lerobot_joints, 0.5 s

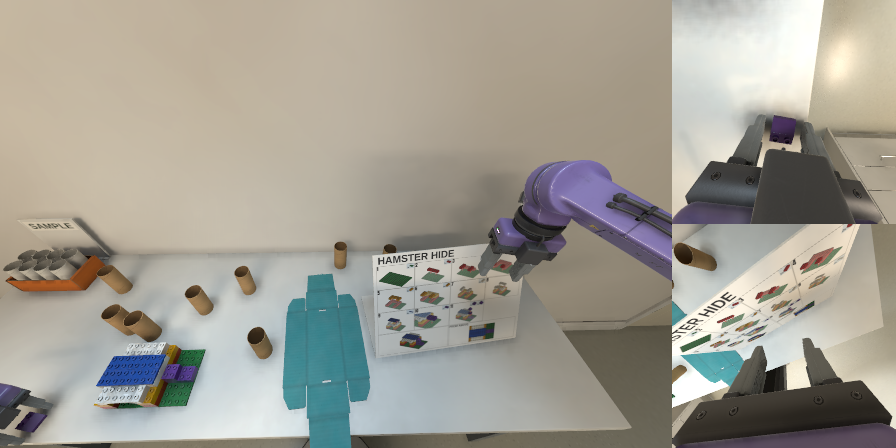R joints 127 80 68 116 -34 -126 -85, 421 -357 308, 0 0 -100, -26 -97 0, 51. L joints 134 124 45 81 -83 -97 -103, 241 698 19, 0 0 -100, -99 17 0, 51. Torso joints 794. Base. Camera 133 -2 716, 74 -2 -68, -3 -100 0
{"right_j1.pos": 127.0, "right_j2.pos": 79.8, "right_j3.pos": 68.5, "right_j4.pos": 116.0, "right_j5.pos": -33.5, "right_j6.pos": -125.6, "right_j7.pos": -84.7, "right_grip.pos": 55, "left_j1.pos": 133.9, "left_j2.pos": 124.4, "left_j3.pos": 45.4, "left_j4.pos": 80.5, "left_j5.pos": -82.6, "left_j6.pos": -96.7, "left_j7.pos": -103.0, "left_grip.pos": 55, "t1.pos": 794.1, "forward.pos": 0.0, "left.pos": 0.0, "turn_left.pos": 0.0}

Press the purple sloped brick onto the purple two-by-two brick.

{"right_j1.pos": 127.0, "right_j2.pos": 79.8, "right_j3.pos": 68.5, "right_j4.pos": 116.0, "right_j5.pos": -33.5, "right_j6.pos": -125.6, "right_j7.pos": -84.7, "right_grip.pos": 55, "left_j1.pos": 133.8, "left_j2.pos": 124.4, "left_j3.pos": 45.6, "left_j4.pos": 80.6, "left_j5.pos": -82.5, "left_j6.pos": -96.8, "left_j7.pos": -102.9, "left_grip.pos": 22, "t1.pos": 794.1, "forward.pos": -0.1, "left.pos": 0.0, "turn_left.pos": 0.0}
